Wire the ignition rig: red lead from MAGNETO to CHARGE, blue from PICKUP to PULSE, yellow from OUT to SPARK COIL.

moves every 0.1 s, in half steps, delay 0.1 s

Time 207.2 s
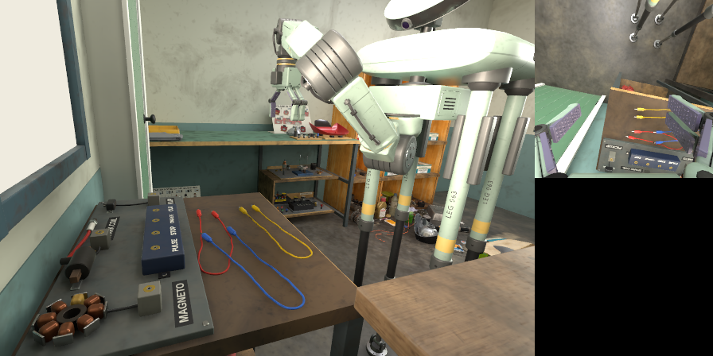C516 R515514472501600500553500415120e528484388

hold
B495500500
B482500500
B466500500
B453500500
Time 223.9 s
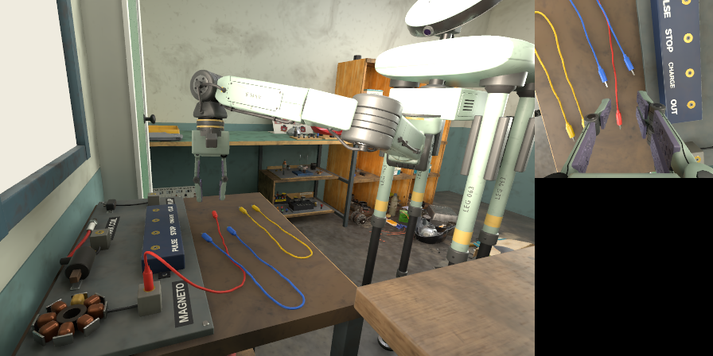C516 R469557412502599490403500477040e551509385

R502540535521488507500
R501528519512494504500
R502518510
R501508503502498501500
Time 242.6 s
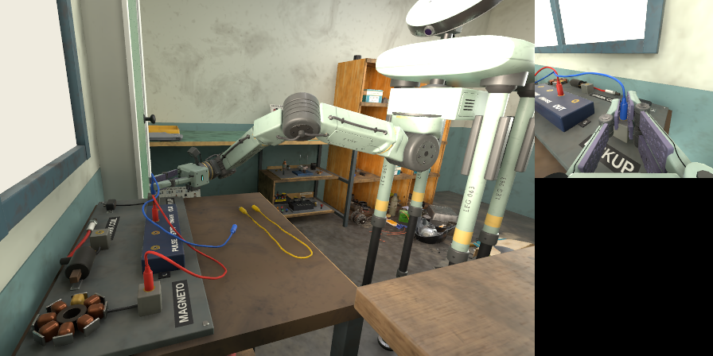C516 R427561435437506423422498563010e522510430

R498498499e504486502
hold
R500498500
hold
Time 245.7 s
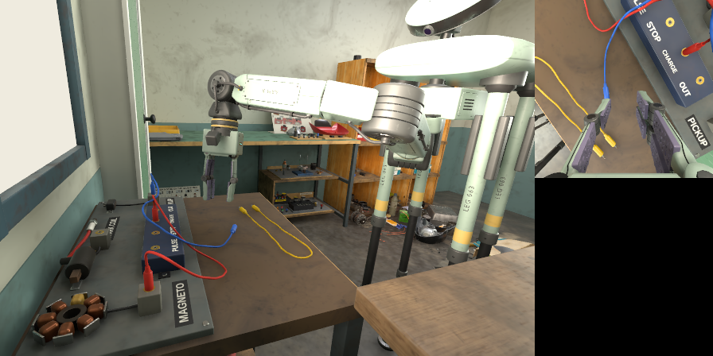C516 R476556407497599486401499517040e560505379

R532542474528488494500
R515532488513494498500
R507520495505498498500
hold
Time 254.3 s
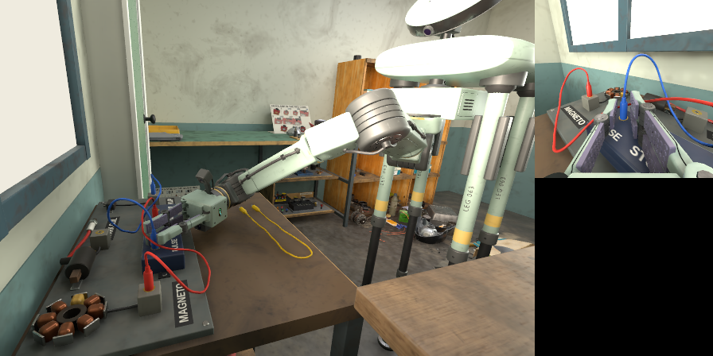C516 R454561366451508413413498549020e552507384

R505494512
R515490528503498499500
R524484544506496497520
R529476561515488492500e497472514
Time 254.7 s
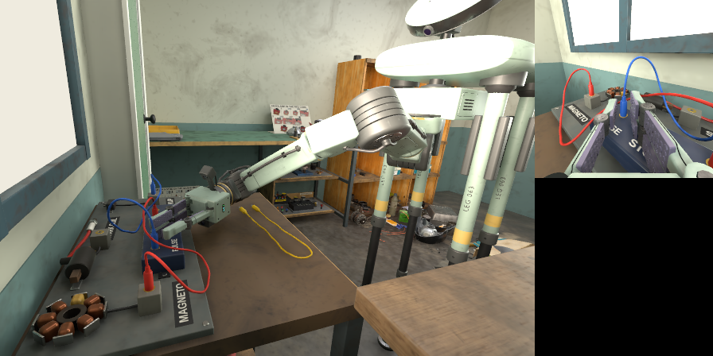C516 R456559370452510413412498548020e553506384

R533468570525480486500e492468520
R532462576538472484500
R535458579548468482500
R535466579554464483500
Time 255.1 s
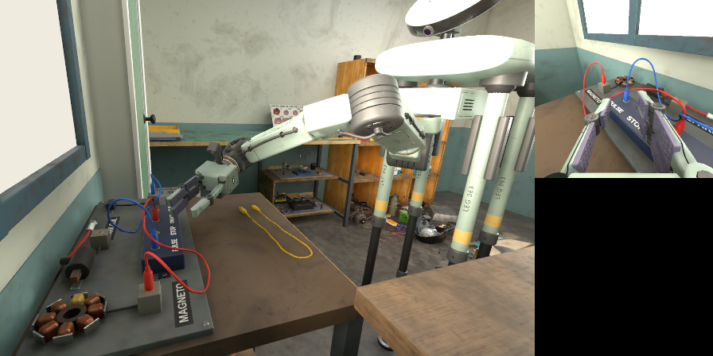C516 R463552384467532411406498534040e552501387

R534478572553464485500
R533494567556464489500e481498519
R534504565557464491500e488496514
R535512562556464496500e499492506
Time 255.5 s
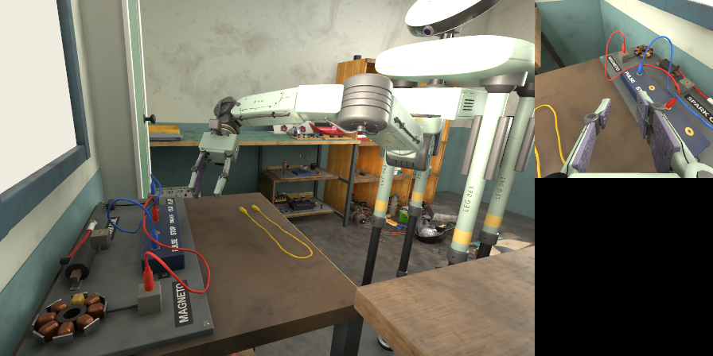C516 R470549399492566425400498510040e548500391

R535518562559464499500e507496495
R535520562556464505500e515510481
R537520563555464507500e525514470
R539524563555462511500e538512461
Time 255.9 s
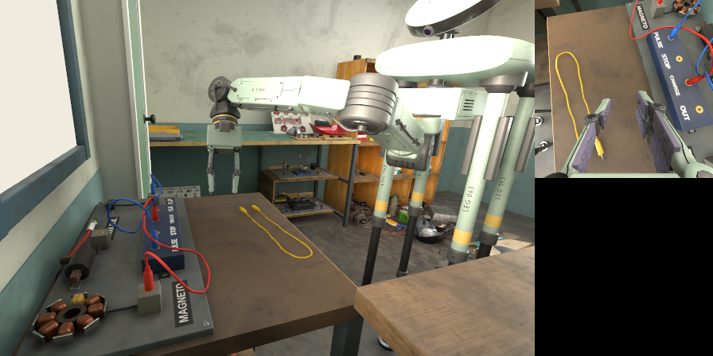C516 R477552412506590457401499484040e549500390

R540526562554462513500e548522451
R538532561551466515500
R532536555545470517500
R525540543534478513500
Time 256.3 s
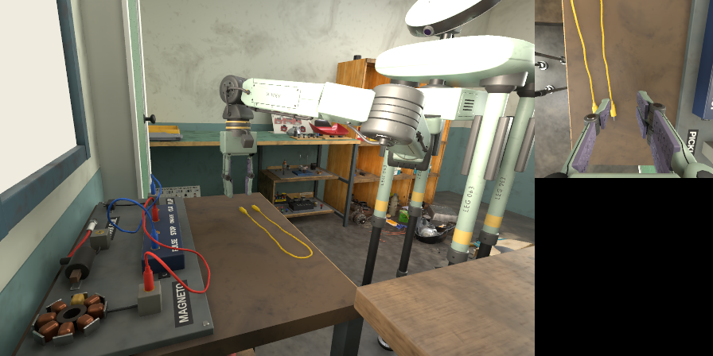C516 R485558425502600492408499460040e558504381

R518540530524484510500
R511532517513490505500
R505520507508496502500
R501508503
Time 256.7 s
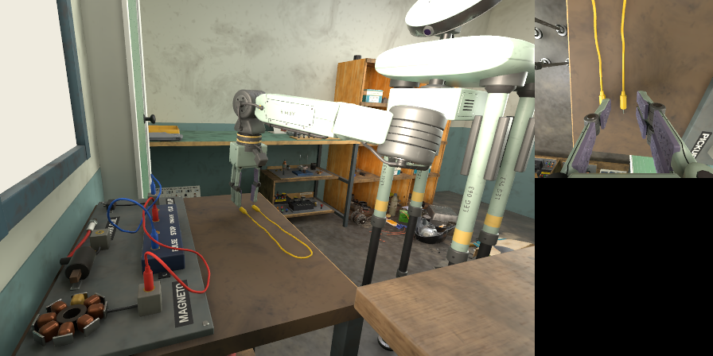C516 R489565430496600507413500451040e565512374

hold
hold
R500510500500500500480
R500522500
R500532500
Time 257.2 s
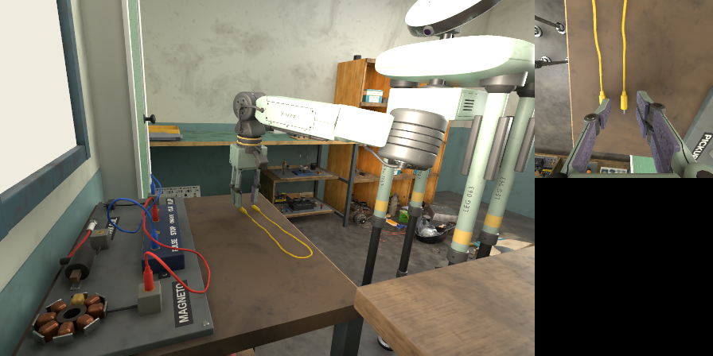C516 R489566430496600508413500451039e565514374

R500534500
R498528499
R498516499
R500506500
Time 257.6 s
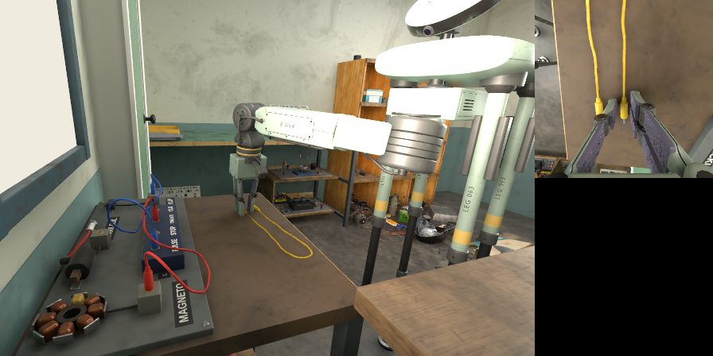C516 R488572430496600508413500451020e565516373

R500506500500500500480
R500506500
hold
hold
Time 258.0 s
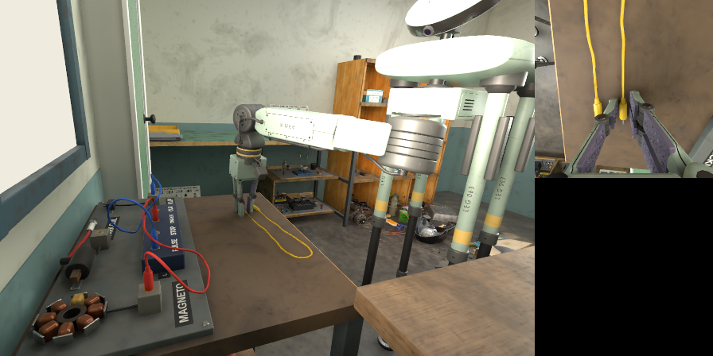C516 R488572430495600507413499451017e565516373

hold
hold
hold
hold
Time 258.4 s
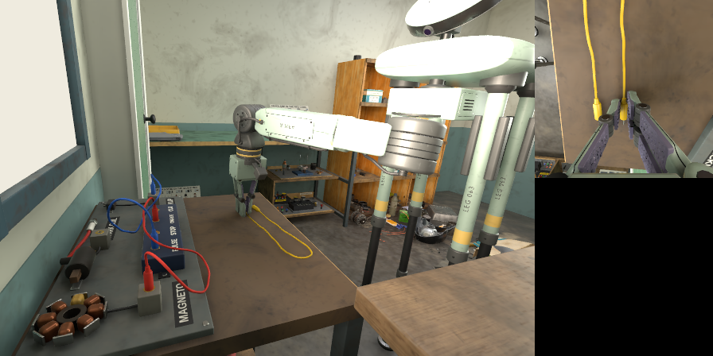C516 R488573430495600508413500451010e565516373

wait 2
R502500501
R500492500498500499500
R494474499495504497500
R487458495489508494500
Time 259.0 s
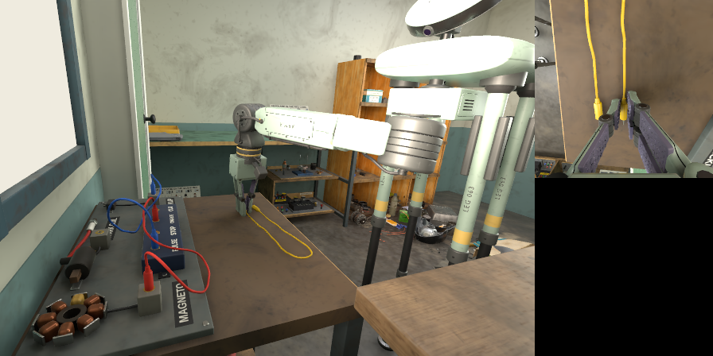C516 R488572430496600507413500451010e565516374

R477450492481516490500
R468450488473522488500
R457454487462530487500
R453460486455534487500
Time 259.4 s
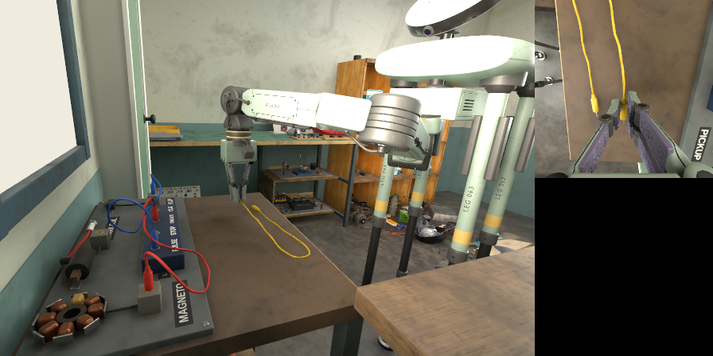C516 R483562428503600492407500463010e557508380

R447464488449538489500
R449468489448538491500
R451470490448540495500
R451470490446540499500
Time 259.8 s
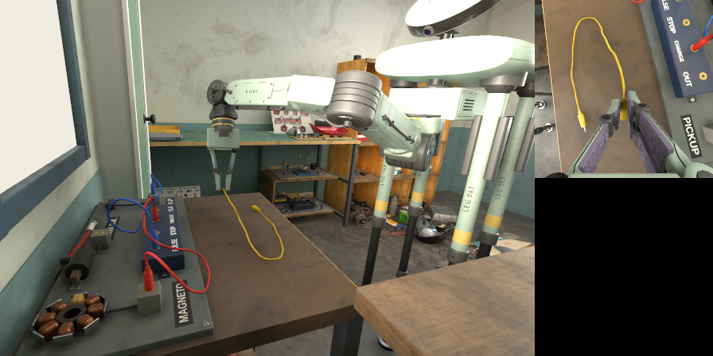C516 R473555426505590458401500489010e544498396

R451476490447540502500
R453484491447540506500
R455492490450540510500
R457496491451538512500
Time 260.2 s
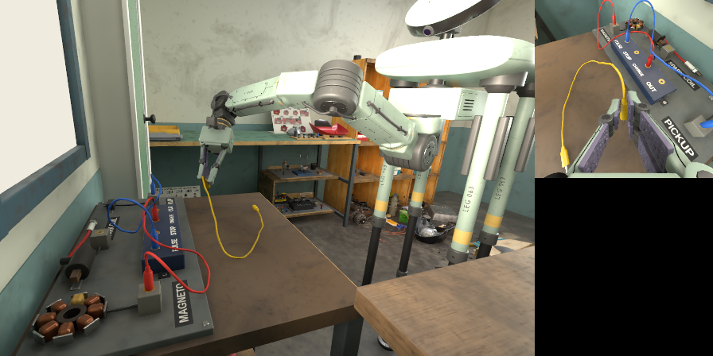C516 R463550424487569429401499517010e538493408

R457500491450540517500
R458504489451540520500e494512499
R462504487455538521500e494524486
R464508483458536523500e498518487
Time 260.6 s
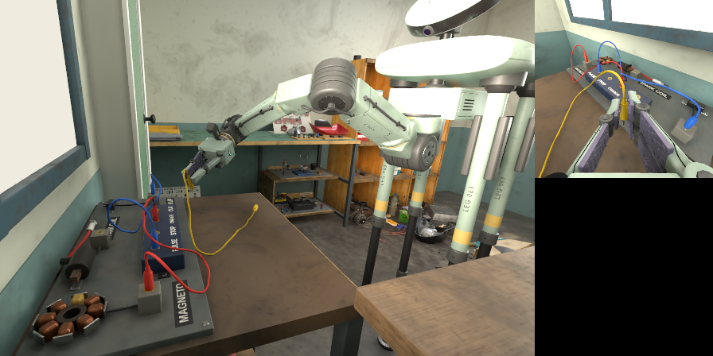C516 R454550422459538417410499544010e537492411

R460510477466530521500e500512491
R459514467475524518500e498516490
R459516458485514512500e500516487
R462516455492508507500
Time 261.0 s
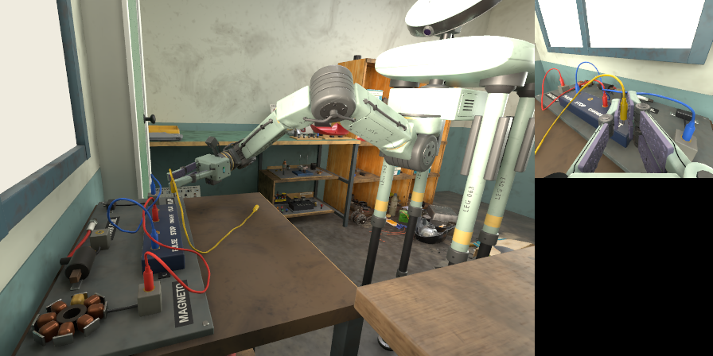C516 R446552416440512421421499561010e536496409

R469514461
R474510468499502502500
R485506481500502500500
R494502490
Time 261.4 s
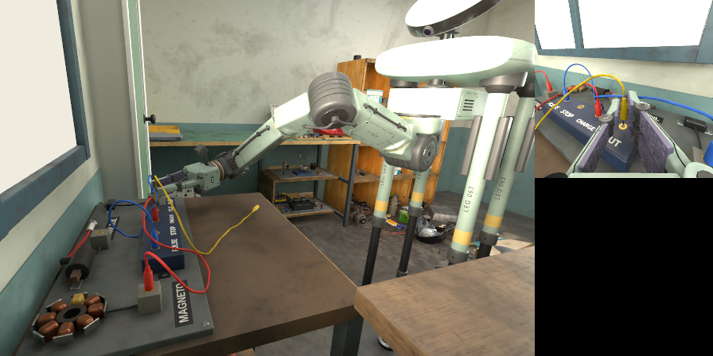C516 R440555408437509422422498563010e535499407

hold
hold
hold
R500504500
R500508500
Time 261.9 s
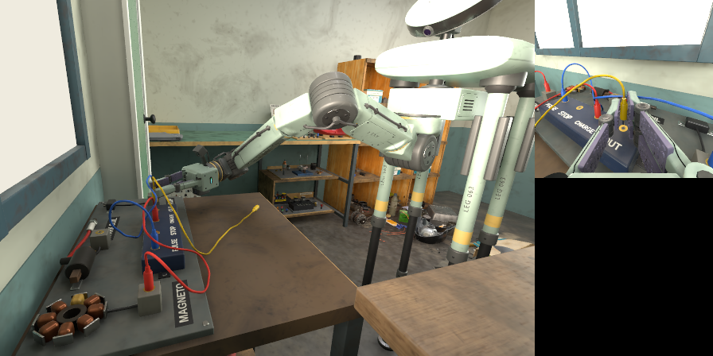C516 R439555408437509423422498563010e536499407

R500512500
R500514500
R500516500
R500516500
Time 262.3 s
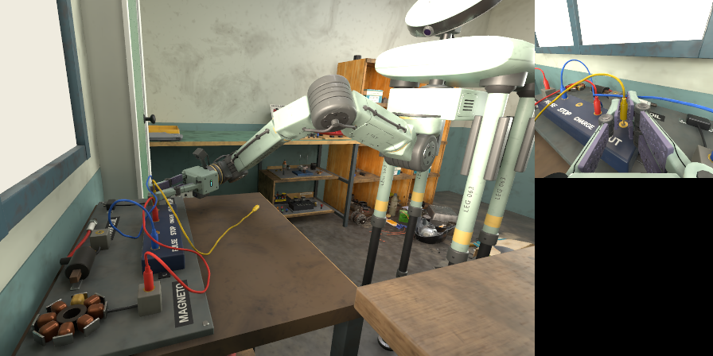C516 R439557408437509423422498563010e535501407

R500512500
R500510500
hold
hold
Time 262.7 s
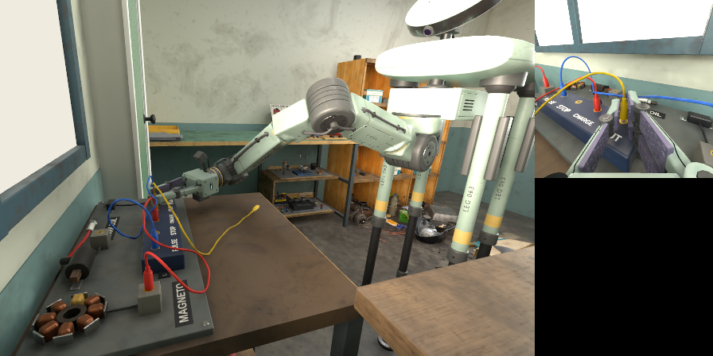C516 R439559408437509423422498563010e535502407

hold
R500504500
R500502500501500498510
R500500500
R500498500500500500500
hold
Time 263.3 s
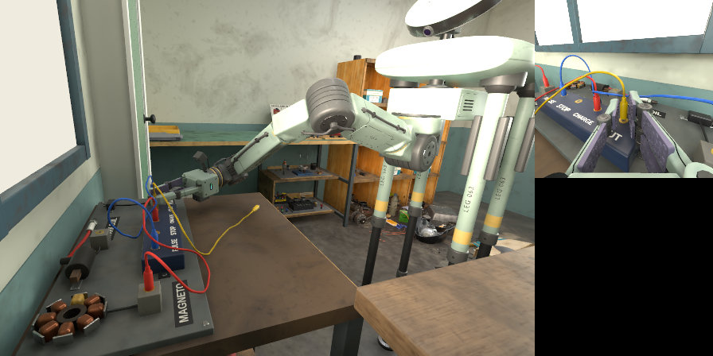C516 R439559408437509423422499563018e535502406

hold
R498500499505500496500
R498498499513500489500
R497496496527500478500e527490467
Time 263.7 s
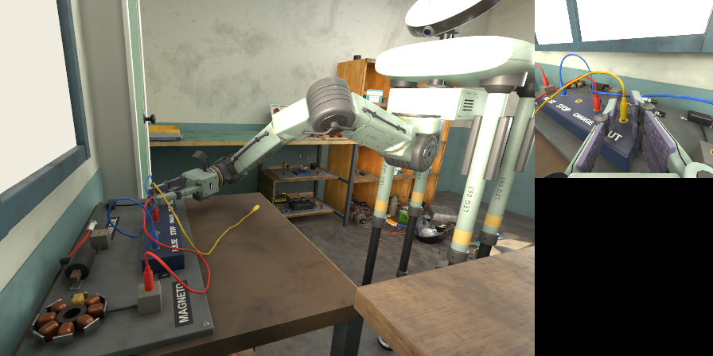C516 R439559408437512423422499563020e535502406

R497494494537500468500e536492453
R496496491546500461500e535510446
R495496493548502460500e530512455
R493498492548502460500
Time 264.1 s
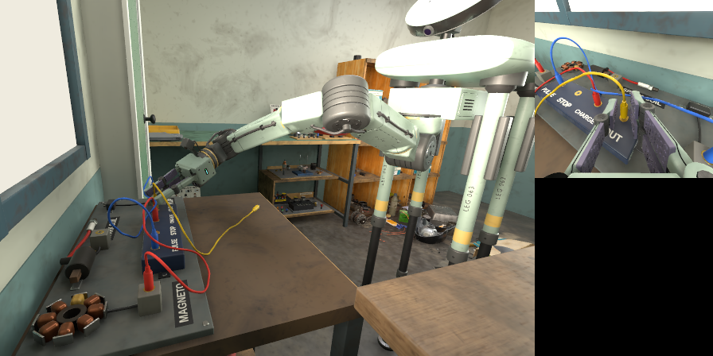C516 R438558407445547431422500563020e541501399

R494498495544502464500
R496500495533500472500
R497502496520500483480
R498502499508500493500
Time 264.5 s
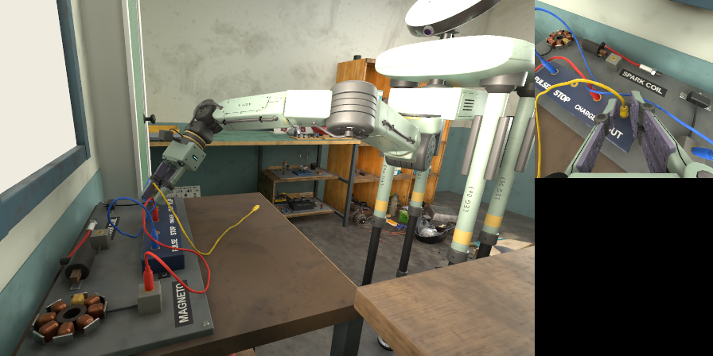C516 R437558405458575448422500563020e543503395

hold
hold
R500500500500500500500
hold
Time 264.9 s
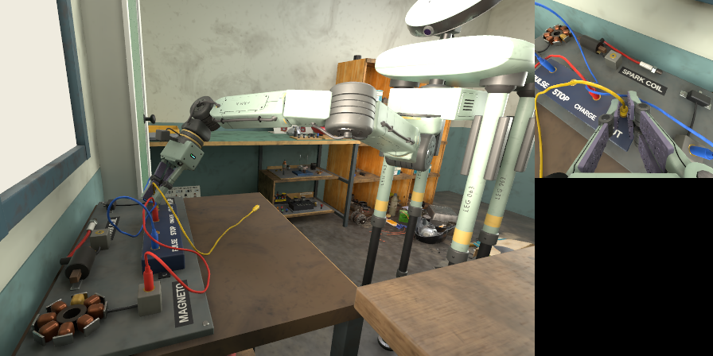C516 R437558405459576450422500563011e543503395

hold
hold
R500498500
R500494500
R500484500
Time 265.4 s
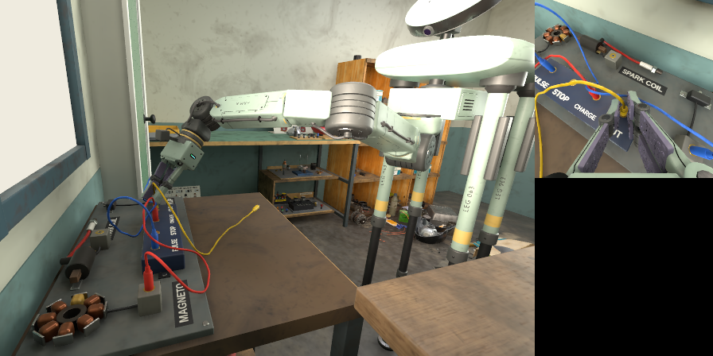C516 R437558405459577450422500563010e543503395

R501470498
R499450497
R498438495
R493428492e500492504
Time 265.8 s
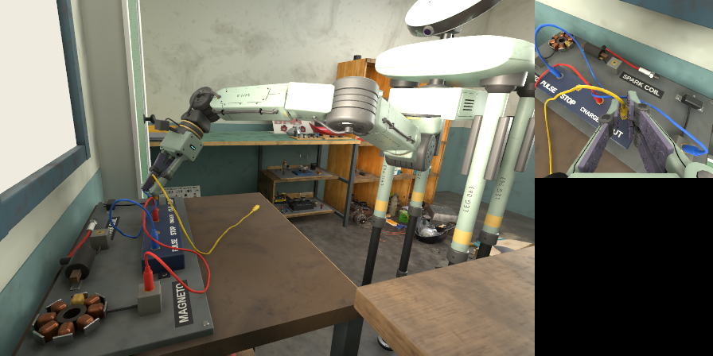C516 R437550405459576450422500563010e543501395

R490430484502500501500e499500502
R480448465e496502503
R471468444
R460492429
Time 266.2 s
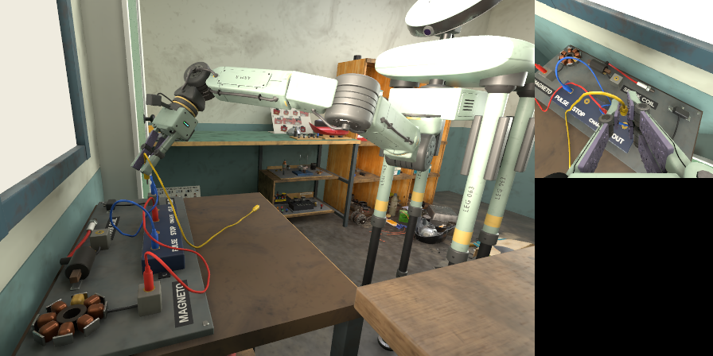C516 R434538400459577451422499563010e543500396

R457508419
R457518419
R459524427
R468536445
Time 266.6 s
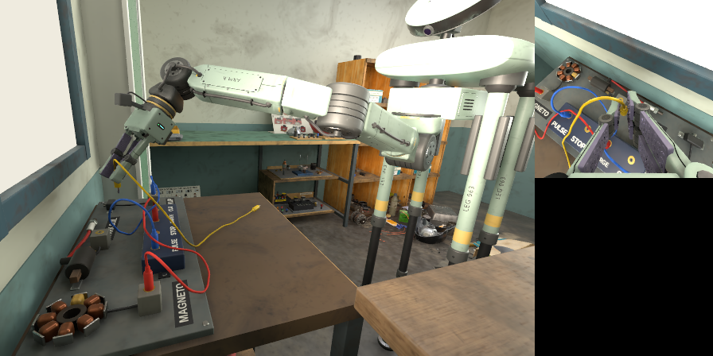C516 R426540384460577451422499563010e540503398

R477548458
R486552475
R491544486499500502500
R497528494
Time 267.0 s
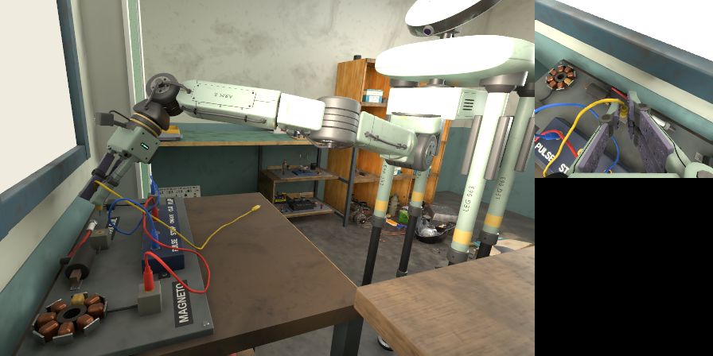C516 R421549376459577451422499563010e537510400

R499514497
hold
R500502500
hold
hold
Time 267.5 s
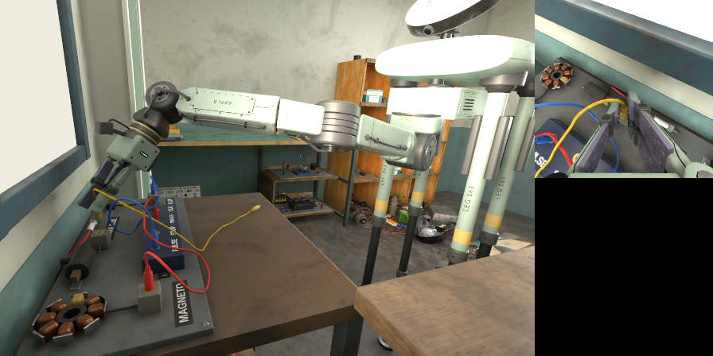C516 R421552375459577451422499563010e537511399

R500506500
R500512500
R500520500
R502522501
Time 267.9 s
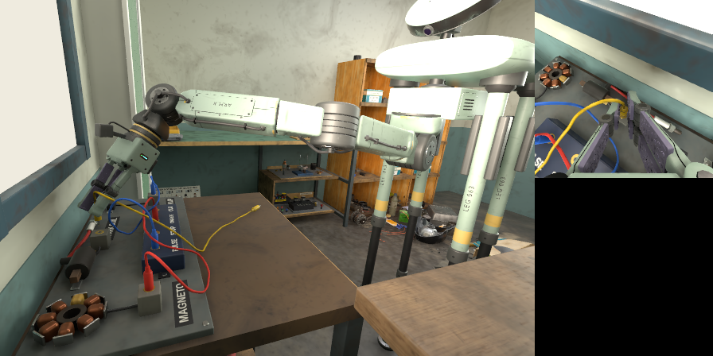C516 R421553375459577451422499563010e536512399

R502522501
R500518500
R500514500
R500514500
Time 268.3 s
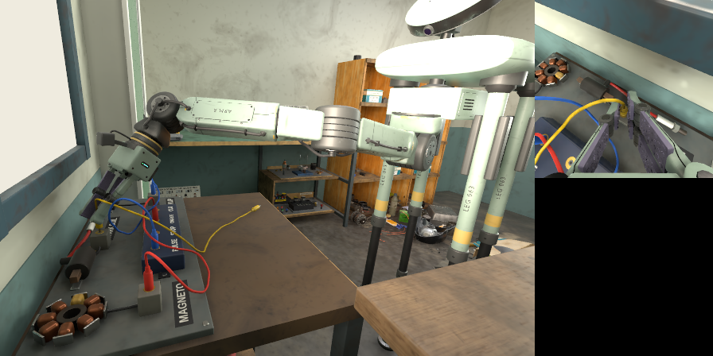C516 R421557375459576450422499563010e537514398

hold
hold
R500508500
R500512500
R500520500
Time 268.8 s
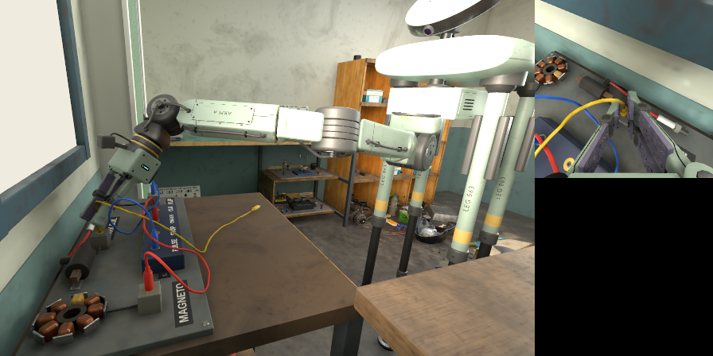C516 R421558375458576450422499563010e537514398

R500526500
R500528500
R500524500
R500526500
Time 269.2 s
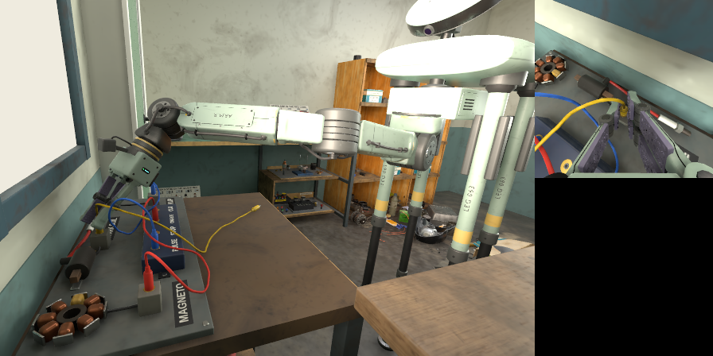C516 R421559375458576450422498563010e537515397

hold
hold
R500518500
R498512499
R498506499
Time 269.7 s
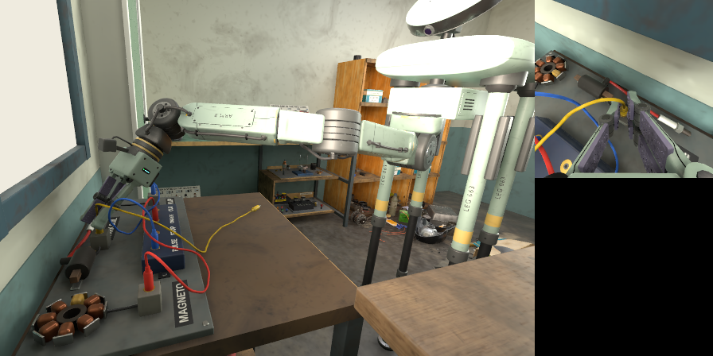C516 R421559375458576450422498563010e537515397

R500500500
R500498500
hold
hold
hold
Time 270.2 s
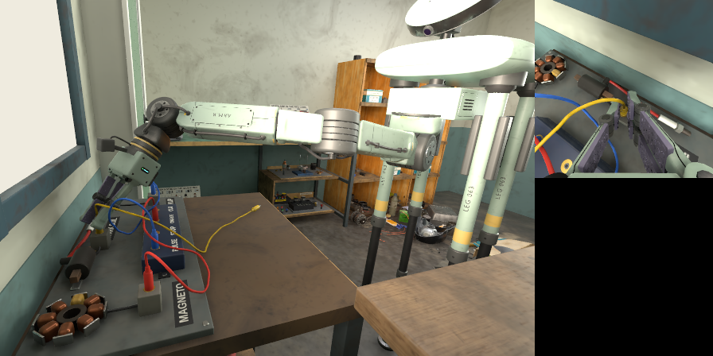C516 R421559375459577451422499563010e537515398

hold
R500496500
hold
hold
R500498500
R500500500500500500510
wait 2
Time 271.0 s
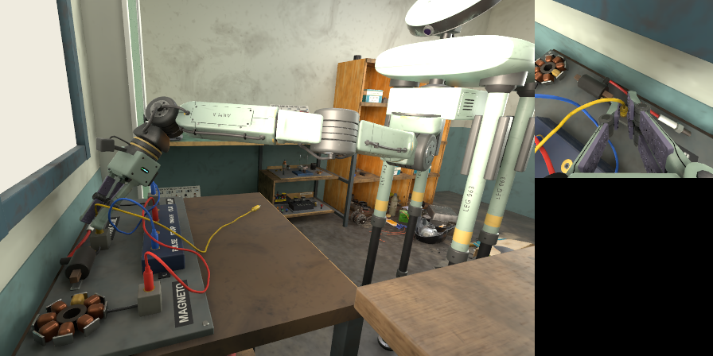C516 R421559375459577451422499563012e537515398

hold
R500500500
R501494503
R505486507
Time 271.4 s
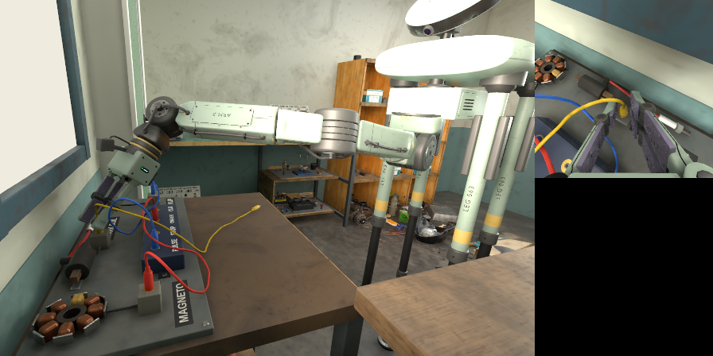C516 R421559375459577451422499563020e537515398

R514472516
R522458523
R531444535501500498500
R543438543505498496500
